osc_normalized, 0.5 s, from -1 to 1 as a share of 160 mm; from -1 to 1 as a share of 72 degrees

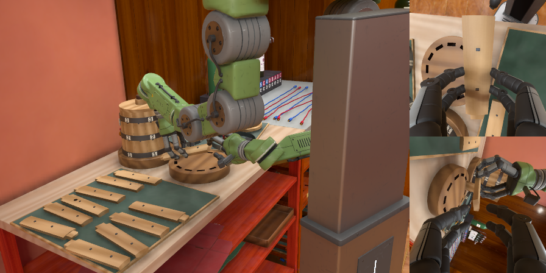R 395 33 163, 98 -3 -20, 20 36 91, 30, tips 18 -24 146, 18 23 146, -18 23 146, -18 -24 147. L 515 90 125, -15 -34 -93, -54 82 -21, 39, tips 18 27 146, 18 -28 146, -18 -29 146, -18 28 146. Base. Camera -606 755 643, 78 -53 -34, -57 -82 -5

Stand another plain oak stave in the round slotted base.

[0.109, 0.052, -0.060, 0.013, -0.022, 0.016, 0.51, 0.000, 0.000, 0.000, 0.000, 0.000, 0.000, 0.000, 0.000, 0.000, 0.000, 0.000, 0.000, 0.000, 0.000, 0.000, 0.000, 0.000, 0.000, 0.61, 0.000, 0.000, 0.000, 0.000, 0.000, 0.000, 0.000, 0.000, 0.000, 0.000, 0.000, 0.000, 0.000, 0.000, 0.000]
